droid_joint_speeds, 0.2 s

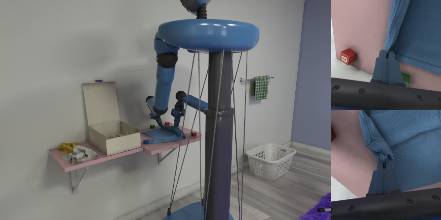R joints -42 -14 129 -9 -105 47, 324 -48 92, 23 0 -97, 14 99 3, 4. L joints -23 25 72 21 -87 23, 553 -65 45, 0 -39 -92, 0 92 -39, 4. Torso joints 704. Base. Camera -958 1027 556, 78 -59 -21, -61 -79 -1

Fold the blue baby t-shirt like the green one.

[-0.13, 0.17, -0.24, 0.04, -0.05, 0.49, 0.96, 0.12, -0.08, 0.04, 0.20, 0.07, -0.14, 0.96, 0.000, 0.000, 0.000, 0.00]
